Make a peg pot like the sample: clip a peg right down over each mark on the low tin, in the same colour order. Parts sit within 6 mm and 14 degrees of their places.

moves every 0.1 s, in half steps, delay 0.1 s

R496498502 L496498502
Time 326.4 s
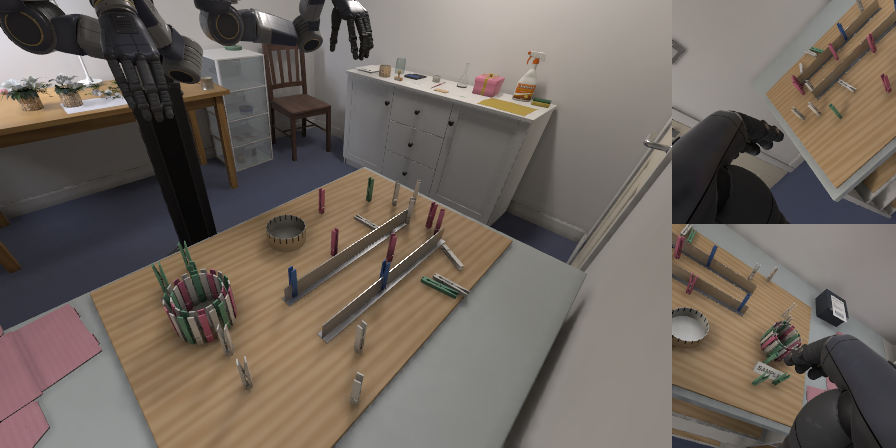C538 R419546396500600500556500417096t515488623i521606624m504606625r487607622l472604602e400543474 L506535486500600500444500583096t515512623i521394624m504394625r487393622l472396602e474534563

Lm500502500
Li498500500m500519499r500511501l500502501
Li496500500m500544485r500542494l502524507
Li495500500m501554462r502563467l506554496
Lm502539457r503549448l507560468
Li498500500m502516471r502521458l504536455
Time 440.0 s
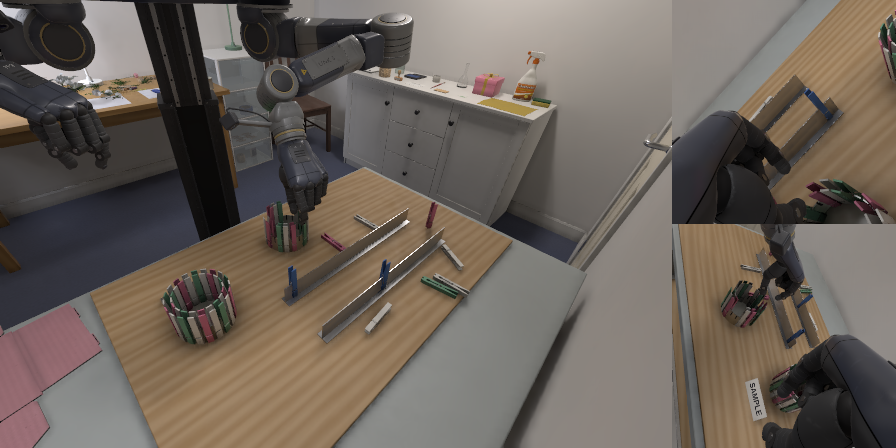C538 R407556355500600500600500507014t515526624i515568625m507544574r490541566l479539559e309523372 L487589375500600497451503587013t515474624i515433625m507458571r490460562l479461558e531521452

L582486530501504502500r500500502l500500501e512476595
L592494533500506500500m499499501r500500502e504480596
L597498533500506500500m499499501r500500502e498482592
L597498533500506500500m500499501e492482584
L596496531502504499500m500499502e490480574
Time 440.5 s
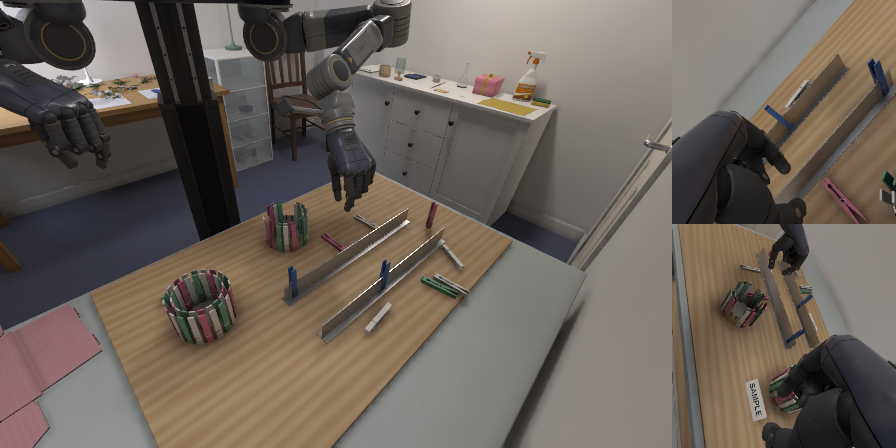C538 R407555356500600500600500507014t515526624i515568625m507544574r490541566l479539559e309523372 L509587382500600498455502589014t515474624i515433625m506457573r490460565l478461559e532516473

L594498532502504499500e487484557
L595498534500506500500e486486554
L595498534500506500500e487494547
L597496533502506499500e490500533
L597496533502506499500e493512529
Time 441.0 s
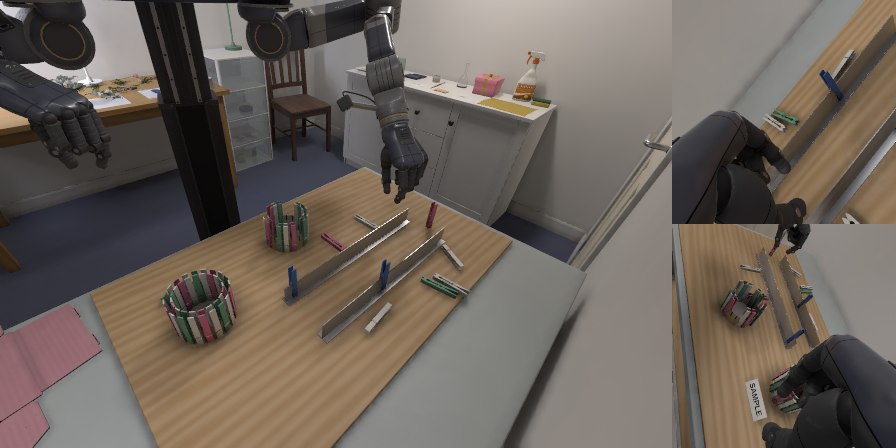C538 R407556356500600500600500507014t515526624i515568625m507544574r490541566l479539559e309523372 L536587391499600499459501591014t515474624i515433625m506457574r490460566l479461559e529512490

L591498531502506499500e497526523
L582498528502506499500e499532518
L569498525e500532511
L551498518499504498500e502524504
L529500512e501514502
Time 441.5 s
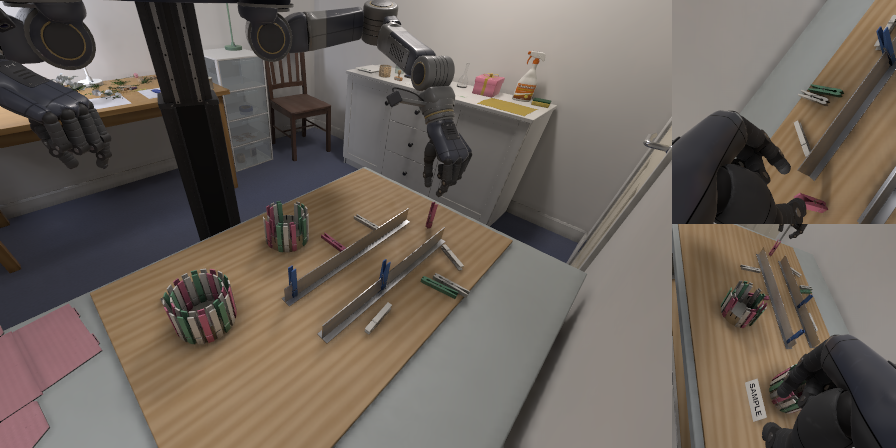C538 R407556356500600500600500507014t515526624i515568625m507544574r490541566l479539559e309523372 L559586398499600500463500593014t515474624i515433625m506457574r490460566l479461559e528519496

L509500507e501504497
hold
hold
hold
hold
L496518502500498500500
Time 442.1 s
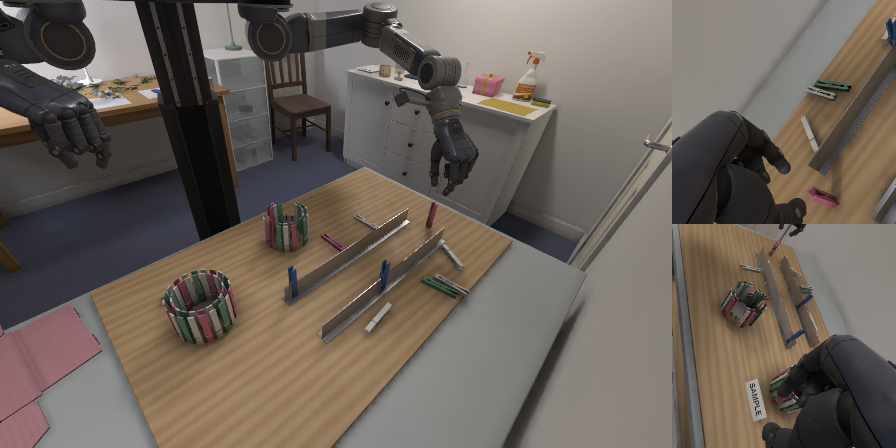C538 R407556356500600500600500507014t515526624i515568625m507544574r490541566l479539559e309523372 L561586399500600500464500593014t515474624i515433625m506457574r490460566l479461559e528520496

L496536502502496499500
L498542501
L498540501t500496500i500502501
L498532501t500495500i500503501e503514492
L498520501t500495500i500504500
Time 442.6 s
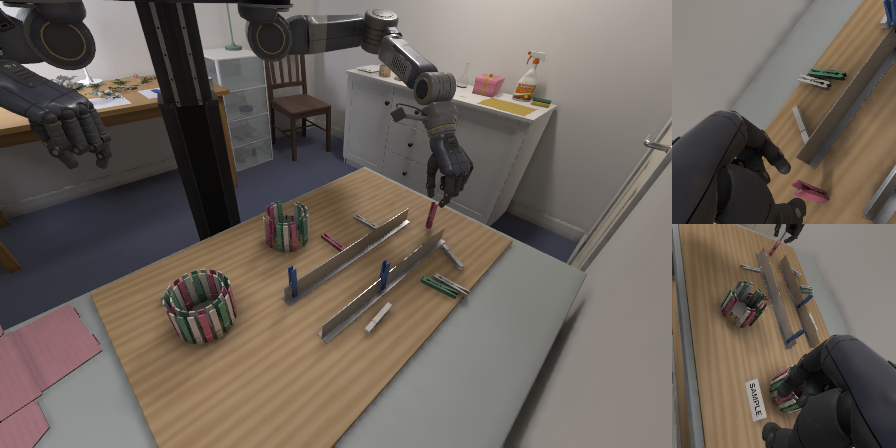C538 R407556356500600500600500507014t515526624i515568625m507544574r490541566l479539559e309523372 L561595399500600501463499593013t515473624i515433625m506457574r490460566l479461559e528524495

L498508501t500496500i501507500
Lt500496500i501506500
Lt500496500i501506500
Lt500496500i500506500
Lt500498499i500504499
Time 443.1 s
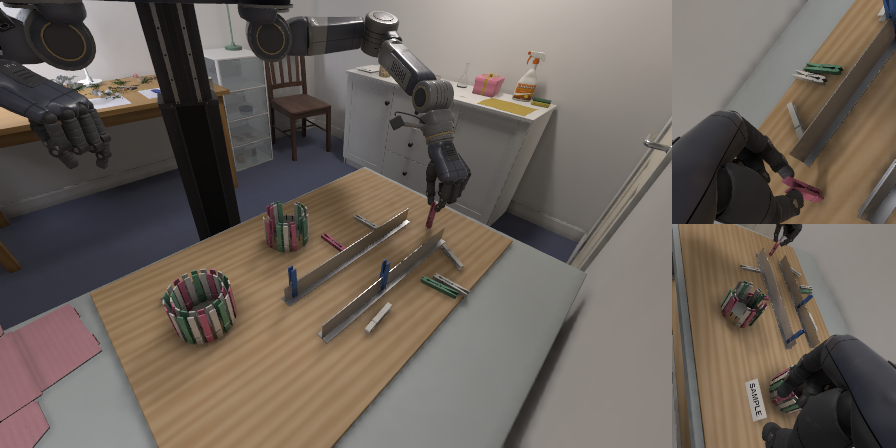C538 R407556356500600500600500507014t515526624i515568625m507544574r490541566l479539559e309523372 L561598399500600501463499593002t515466625i516441626m506457574r490460566l479461559e529525495

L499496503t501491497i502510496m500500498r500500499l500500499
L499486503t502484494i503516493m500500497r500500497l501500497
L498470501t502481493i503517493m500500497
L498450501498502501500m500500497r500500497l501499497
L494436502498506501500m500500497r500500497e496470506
